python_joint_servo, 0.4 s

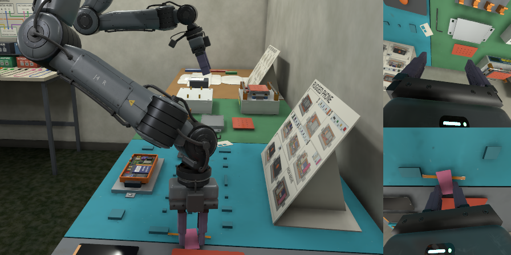R joints -16 23 13 78 -42 -59 110, 272 -462 18, -2 -9 -100, 98 17 -3, 29. L joints -41 -3 3 139 -8 -79 3, 276 248 256, 34 0 -94, 0 100 0, 94. Torso joints 743. Base. Camera 313 -1079 458, -6 95 -31, 100 7 1
right.servo_j([-0.285, 0.394, 0.228, 1.362, -0.729, -1.038, 1.927])
right.gripper.move(0.029)
left.servo_j([-0.707, -0.052, 0.059, 2.434, -0.135, -1.372, 0.055])
left.gripper.move(0.094)
torso.move(0.743)
base.move(0.000, 0.000, 0.000)

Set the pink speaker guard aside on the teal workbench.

right.servo_j([-0.273, 0.364, 0.256, 1.431, -0.781, -1.110, 1.960])
right.gripper.move(0.027)
left.servo_j([-0.704, -0.063, 0.065, 2.433, -0.138, -1.374, 0.045])
